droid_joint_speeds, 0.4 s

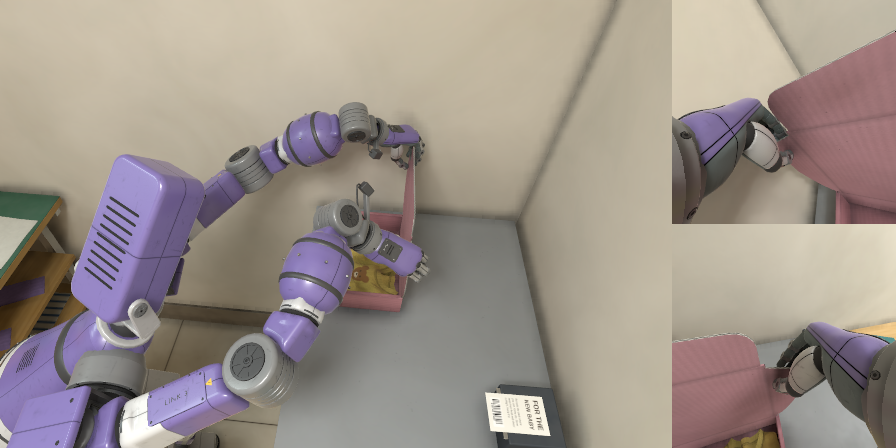R joints 149 -5 -86 60 61 -85 116, 674 138 239, 37 41 -84, 77 -64 2, 17, tips 15 30 125, 21 61 126, 4 64 125, -13 62 122. L joints 137 50 -66 61 54 -74 29, 715 444 240, 26 9 -96, -89 -37 -27, 10, tips 16 -37 122, 21 -60 124, 4 -65 124, -12 -63 122. Torso joints 241. Base. Camera 480 -444 1002, 4 67 -74, 100 -5 1

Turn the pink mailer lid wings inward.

[0.03, -0.11, -0.01, -0.07, -0.01, -0.18, 0.21, 0.87, 0.000, -0.008, 0.000, 0.000, -0.007, 0.000, 0.000, -0.015, 0.000, 0.000, 0.008, -0.002, 0.07, -0.03, -0.12, 0.05, -0.13, -0.20, 0.40, 0.89, -0.001, 0.005, 0.003, 0.000, 0.000, 0.002, 0.000, 0.003, 0.000, -0.001, 0.000, 0.001, 0.002, 0.000, 0.000, 0.000]
